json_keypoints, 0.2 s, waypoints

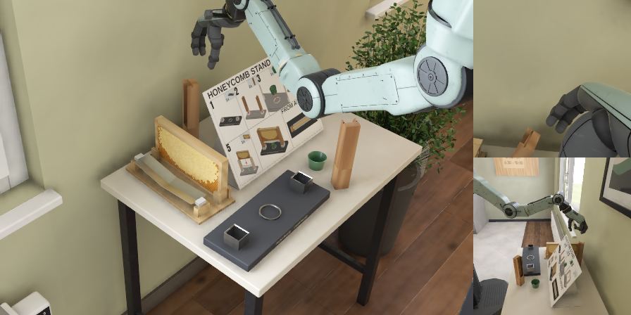R 794 -336 330, 9 15 -98, 84 -55 0, 60, tips 20 16 149, 30 96 150, 8 96 150, -13 48 80. Base. Camera -61 1030 1233, 38 -69 -61, -86 -51 5
{"arm": {"points": [783.1, -353.2, 448.0, 760.6, -313.8, 329.9, 827.9, -357.6, 329.8], "thumb": [19.7, 16.3, 148.7], "index": [30.3, 95.6, 149.8], "middle": [8.2, 95.7, 149.6], "ring": [-13.4, 48.4, 79.8]}, "base": [0.0, 0.0, 0.000]}

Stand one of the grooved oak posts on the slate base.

{"arm": {"points": [780.2, -353.1, 449.8, 758.1, -313.7, 331.6, 825.4, -357.5, 331.7], "thumb": [19.7, 16.2, 148.7], "middle": [8.2, 95.5, 149.4], "ring": [-12.7, 48.4, 79.9]}, "base": [25.0, 0.0, 0.000]}
